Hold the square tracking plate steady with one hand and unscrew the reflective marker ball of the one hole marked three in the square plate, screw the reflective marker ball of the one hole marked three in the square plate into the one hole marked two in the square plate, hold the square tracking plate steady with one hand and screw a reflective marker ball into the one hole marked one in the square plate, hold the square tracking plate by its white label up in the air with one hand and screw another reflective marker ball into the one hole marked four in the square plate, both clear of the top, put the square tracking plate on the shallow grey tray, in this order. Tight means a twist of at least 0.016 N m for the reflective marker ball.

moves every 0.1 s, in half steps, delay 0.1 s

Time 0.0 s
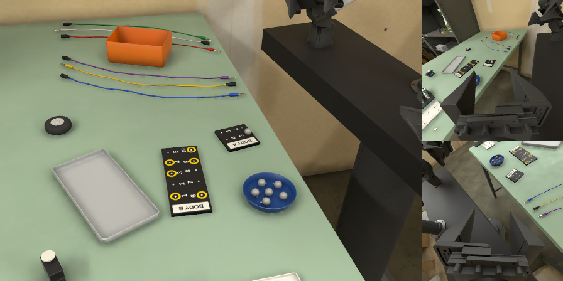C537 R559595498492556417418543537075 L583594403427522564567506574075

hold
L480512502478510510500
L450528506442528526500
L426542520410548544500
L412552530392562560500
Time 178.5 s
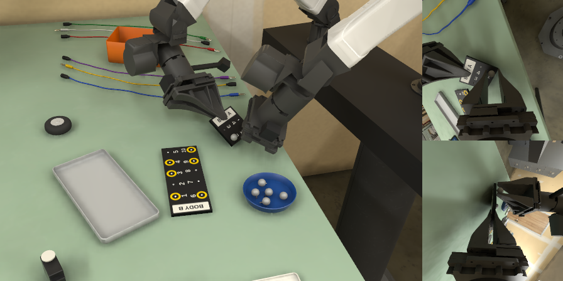C537 R514631447548545425527411464005 L528640444466589531594535503023

L498498506508478496500
L506502502492524506497
L516508496476568518500
L524510492462610530497
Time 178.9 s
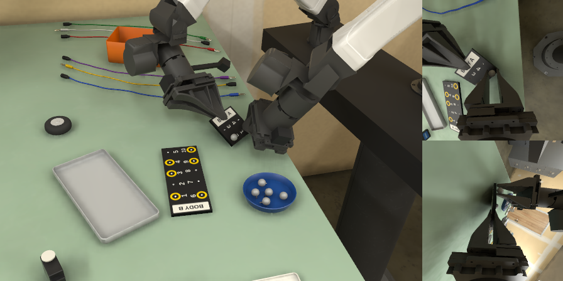C537 R514631447548545425527411464005 L528640444465588531594532514017

L528514490450640538500
L528520490440660544497
L526522488434670548500
L522522484430674550500
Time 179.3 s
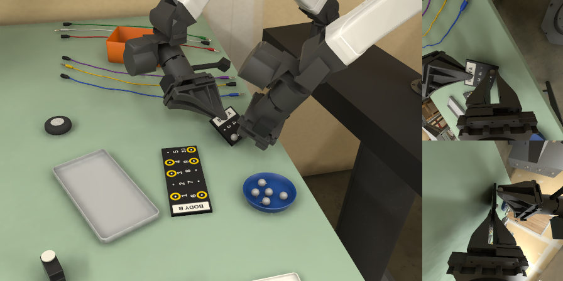C537 R514631447549545425527411464005 L528639444465588531577546456013

L516520480430674552500
L510518480428674552500
L502514480428672554500
L494496484428672558500
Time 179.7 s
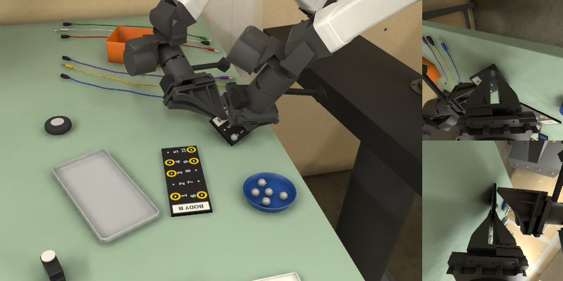C537 R514631447549545425527411464005 L528639444465588531511537408013

L484478486428670564500
L478476490428670566500
L476478494428668568500
L474478498428668570500
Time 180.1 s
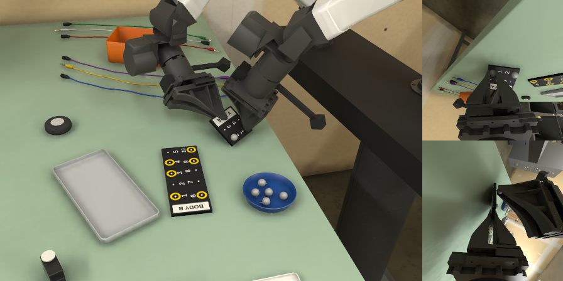C537 R514631447549545425527411464005 L528639443466589531430498428013

L472476504430670572500
L472474508430670570500
L472474512430670570500
L476474516432664568500
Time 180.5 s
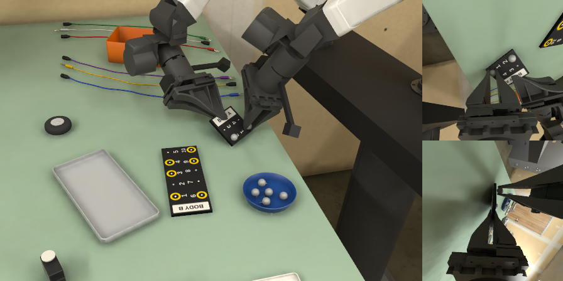C537 R514631447549545425527411464005 L528639443465588531406467490013

L482476516438654564500
L488480510454622550500
L496486502470586534500
L496486500
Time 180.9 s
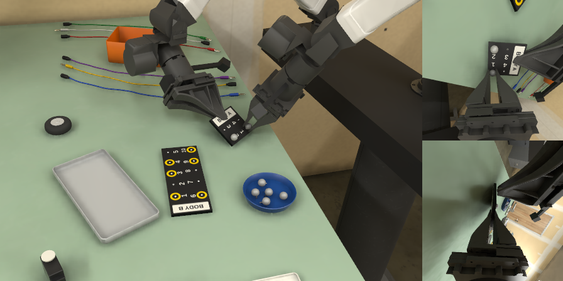C537 R514631447549545425527411464005 L527639443465589531431454556013

L498486502
hold
L500486502502510506500
hold
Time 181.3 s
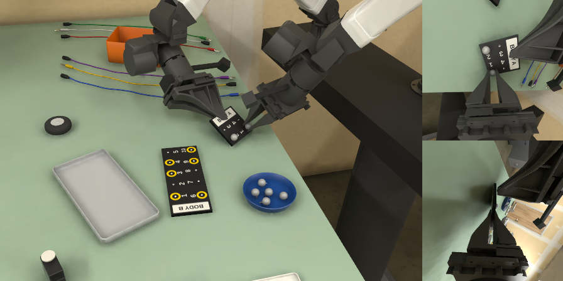C537 R514631447549545425527411464005 L527639443465589530443454568013

hold
L512502504516466484513
L524514504528426466500
L530516504542386450500
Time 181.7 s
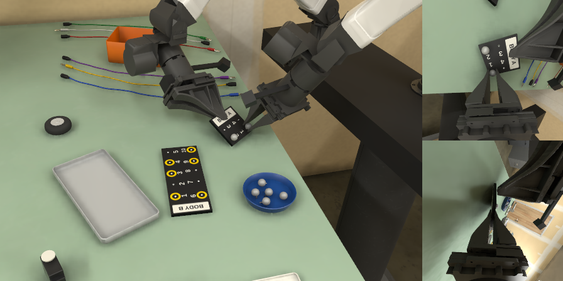C537 R514631447549545425527411465005 L528640443465589531441454566026

L526512502550358444500
L524512502556340438500
L528514498560332432500
L526514500564328430500
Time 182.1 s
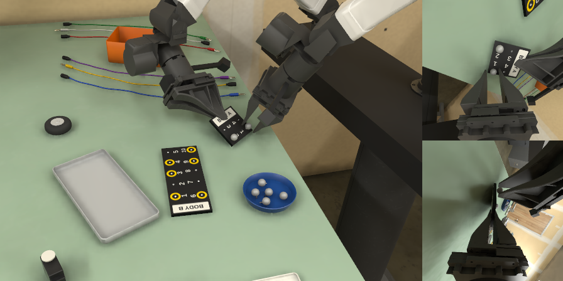C537 R514631447549545425527411464005 L528639444465589531407463501026

L524512504564326430500
L518510506566326430500
L514508512566328432500
L510506518566328432500
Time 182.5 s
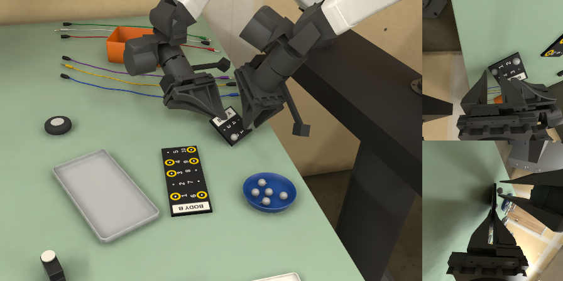C537 R514631447549545425527411464005 L528638443466589531423493436026

L504502518568330434500
L496498520570330436500
L488492520572332440500
L480484518574332442500
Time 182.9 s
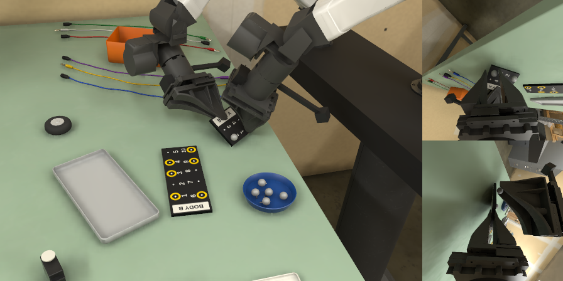C537 R514631447549545425527411464005 L529638444465588531490530405026

L480480516576332444500
L480480512578332442500
L476472510576332444500
L472464508574336448500
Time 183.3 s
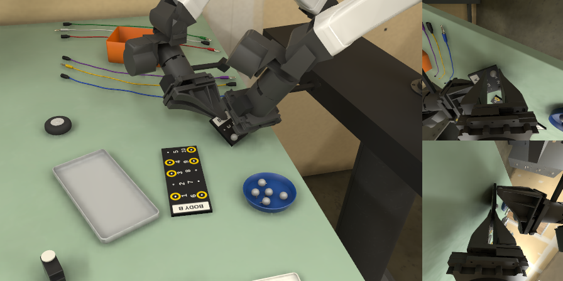C537 R514631447549545425527411465005 L529640444466589531571546446026

L470464504568346454497
L482474504552378466500
L494484506534414476497
L496492506520448486500
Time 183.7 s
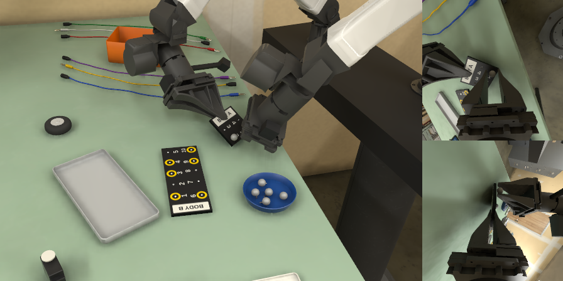C537 R514631447549545425527411465005 L528639444466589532594535503020

L496498506508476496497
L504502502492522508500
L520510496476568518497
L524512490460610530500
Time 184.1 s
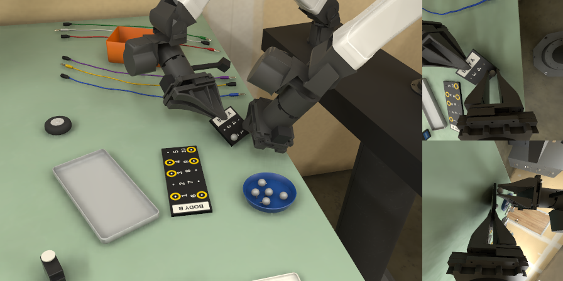C537 R514631447549545425527411465005 L528639445465588531594534511014

L528516488448642538497
L526520490440660544500
L526522488434670548500
L520522486432674550500
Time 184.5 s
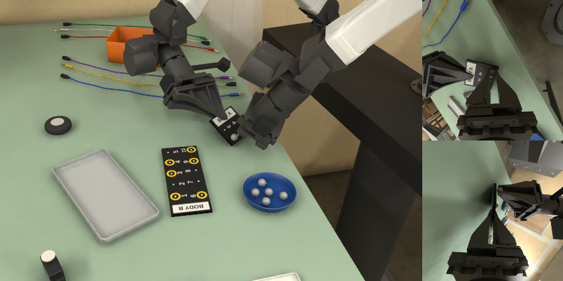C537 R514631447549545425527411464005 L528639444465588532577546456013

L514520482430674554500
L508518482428674554500
L502514482428672556500
L492496484428670560500
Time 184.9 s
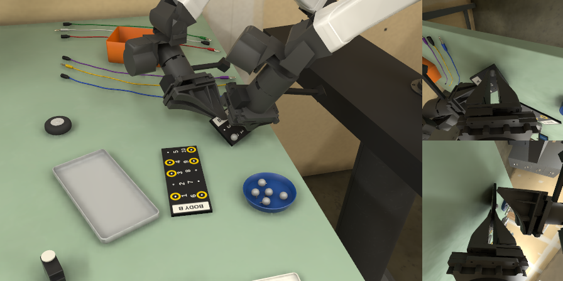C537 R514631447549545425527411464005 L528639444465588531511537408013

L482478488428668564500
L476476492428668566500
L474478496428668568500
L472478500428670570500
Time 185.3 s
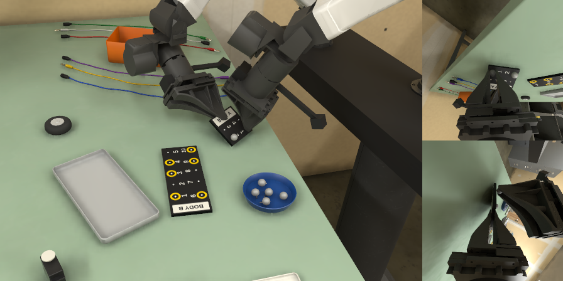C537 R514631447549545425527411465005 L528639443465589531438503422013

L470476506430670572500
L470474510430670572500
L472474516430670572500
L476474518432666570500
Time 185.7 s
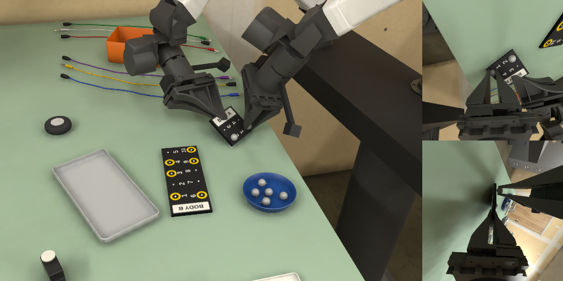C537 R514631447549545425527411465005 L528639443465588531406467489013

L480476520438656564500
L488482514454622550500
L494486506470586534500
L496486504
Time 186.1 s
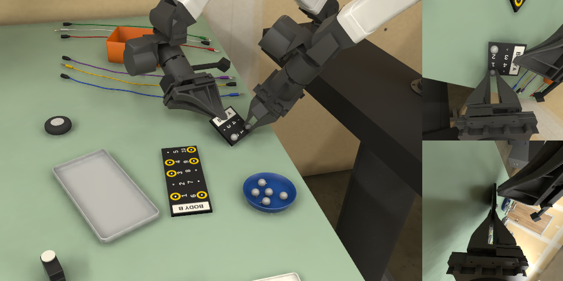C537 R514631447549545425527411465005 L527639443464588530434453559013

hold
L498486506500518508500
hold
hold
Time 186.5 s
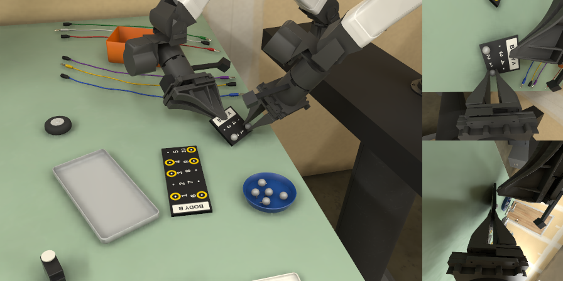C537 R514631447549545425527411465005 L527639443464588530443454568013

L514504506518468484513
L526518506530428464500
L532520504542386450500
L528516502550358442500
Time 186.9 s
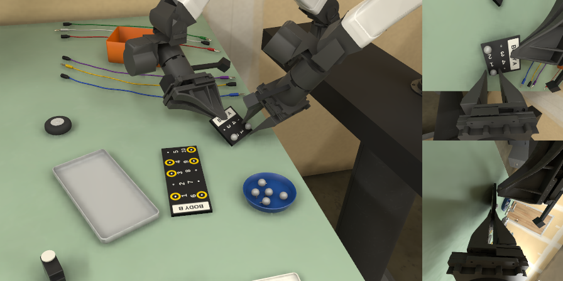C537 R514631447549545425527411465005 L528640443466589531432454557026

L526514502556340436500
L528514498562330432500
L526512500564326430500
L524512504564326430500
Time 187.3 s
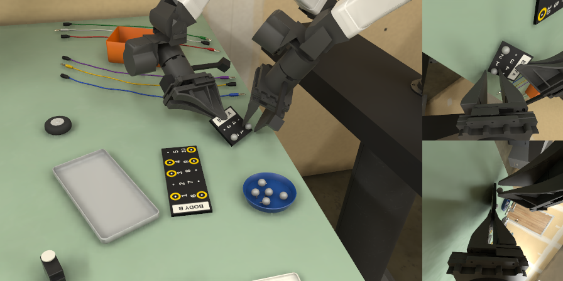C537 R514631447549545425527411465005 L529639444466589531406467491026

L518510506564326430500
L514508512566328432500
L512506516566330432500
L504502518568332434500
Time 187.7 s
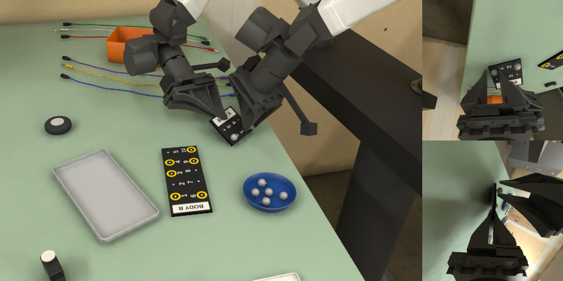C537 R514631447549545425527411465005 L529639443466589531437503422026

L496496520570332438500
L486488520572332442500
L480482520574332444500
L480478516576332444500
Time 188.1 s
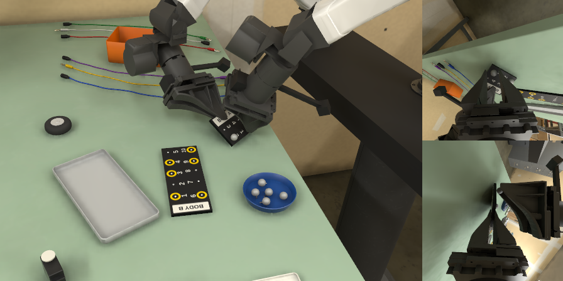C537 R514631447549545425527411465005 L528638444465588532510537408026

L480476512576332444500
L474468510576332446500
L468462506574336450500
L470466504570346454497
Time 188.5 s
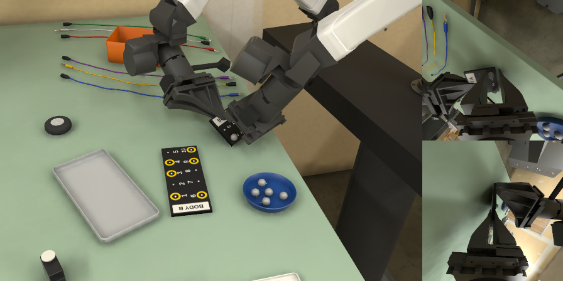C537 R514631447549545425527411465005 L529640444466589531577545455026

L482476506552378464500
L494486508534416476497
L496492510520450486500
L498498506508478494497
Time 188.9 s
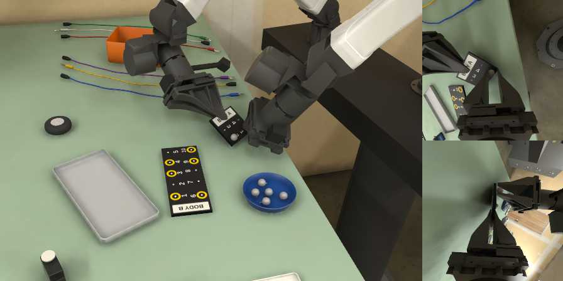C537 R514631447549545425527411465005 L528640444466589531594532512020

L506504502492524506500
L520512496476568516497
L524514492462610530500
L528516490450640538497
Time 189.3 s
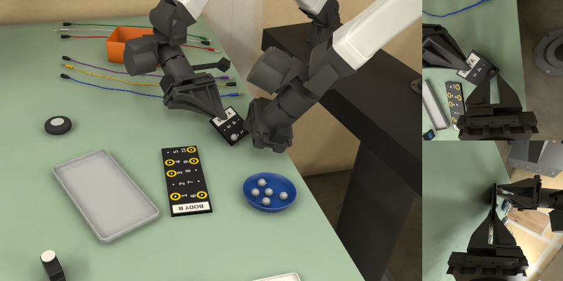C537 R514631447549545425527411464005 L528639444465588531593536505014

L528520490440660544500
L526522488434670548500
L522522486430674550500
L516520482430674552500
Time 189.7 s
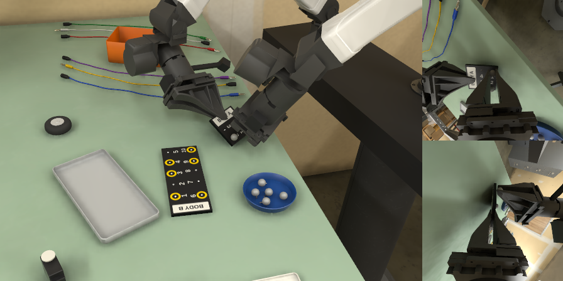C537 R514631447549545425527411464005 L528639444465588532565547440013

L510518482428672552500
L502514482430672554500
L492496486428670558500
L482478490428670564500
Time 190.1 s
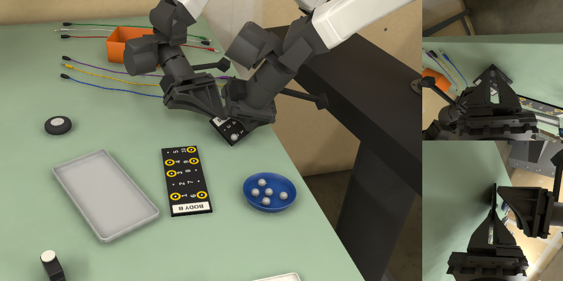C537 R514631447549545425527411464005 L528639444465588531491530405013

L478476494428670566500
L474478498428670568500
L472476502430670570500
L472476506432670570500
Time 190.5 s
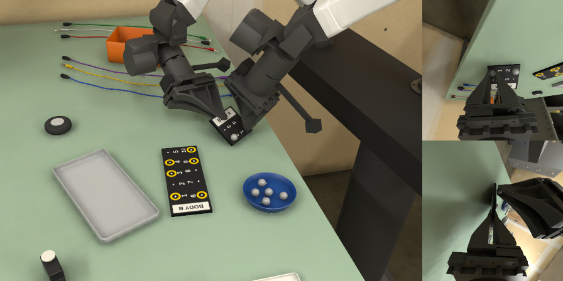C537 R514631447549545425527411465005 L528639443465589530419488443013

L470474512432670570500
L472474516432668570500
L476474518434666568500
L482476520438656564500
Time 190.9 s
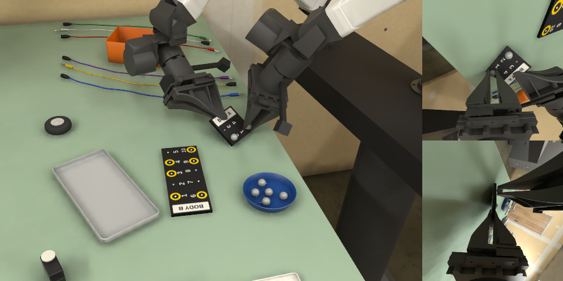C537 R514631447549545425527411465005 L527639443465589530408461509013

L488480512454624550500
L496486506472586536500
L498486504486552522500
L498486504
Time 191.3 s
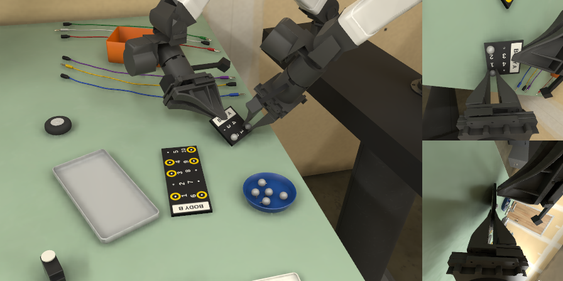C537 R514631447549545425527411465005 L527639443464588530439453564013

hold
hold
L514502506516468482513
L528514506530426462500
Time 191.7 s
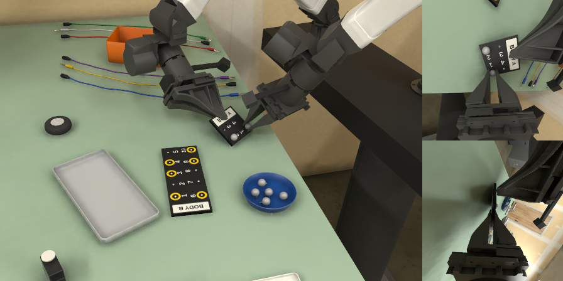C537 R514631447549545425527411465005 L527639443464588530443454568013

L534518506544384446500
L528514506552356440500
L528516506558340436500
L530516500560332432500
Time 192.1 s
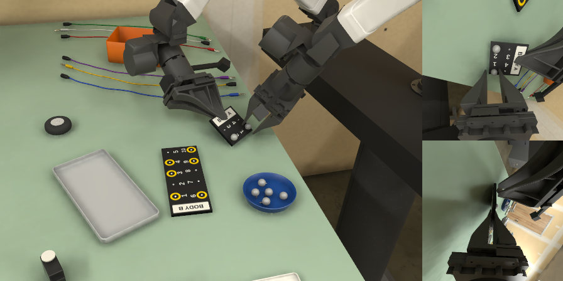C537 R514631447549545425527411465005 L528639444466589531414457527026

L528514500562328430500
L522512502564328432500
L518510504564326432500
L514508510564328432500
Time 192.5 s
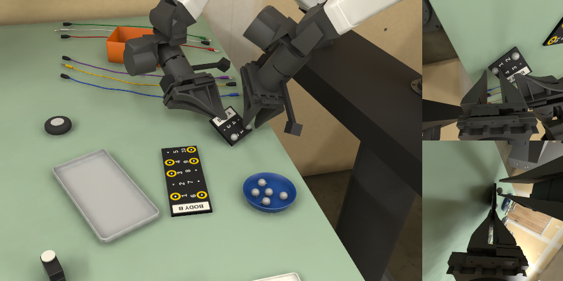C537 R514631447549545425527411465005 L528639444466588531414484451026

L510506516566330432500
L502502520568332434500
L494490520572332440500
L486480520574332444500
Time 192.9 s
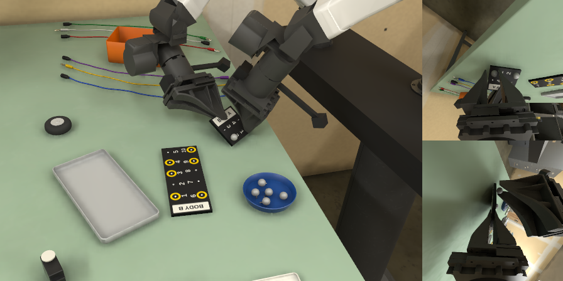C537 R514631447549545425527411465005 L529638444466589531482527405026

L480478518574334444500
L482478516576334444500
L478474512576334444500
L474468510576334448500
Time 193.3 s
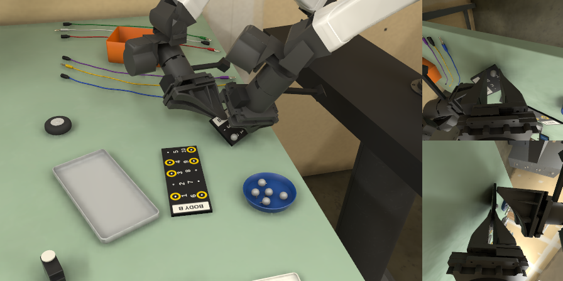C537 R514631447549545425527411465005 L528640444466589531549545425026

L470464508574336450500
L472468506568348454497
L482476506552380464500
L492484508534416476497
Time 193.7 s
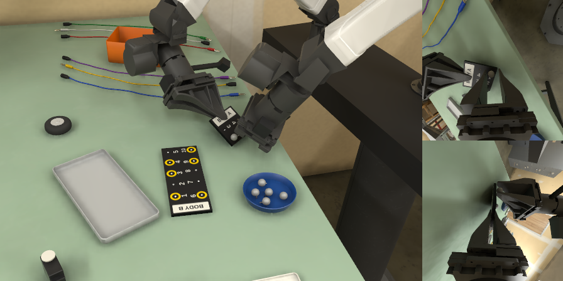C537 R514631447549545425527411465005 L528640444466589531592539490023

L496492508520450486500
L498496506508478496497
L506502502492524506500
L520510498476570516497
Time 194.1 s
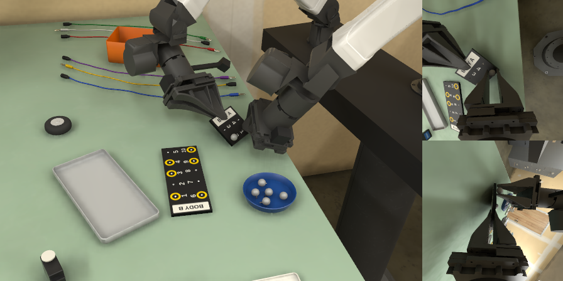C537 R514631447549545425527411465005 L528640445466588531594531517017

L524512492460610530500
L528514490450640538497
L528518490440660544500
L526520488434670548500
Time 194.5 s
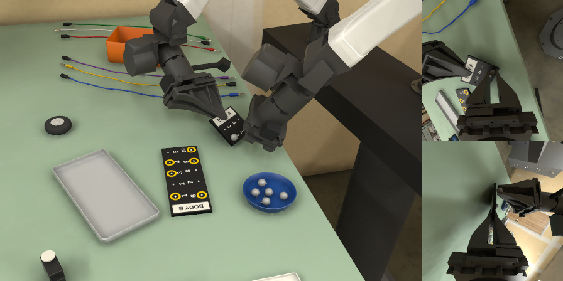C537 R514631447549545425527411465005 L528639444465588531586543474013

L522520486432674550500
L516520482430674552500
L510518482430674552500
L504514482430672554500
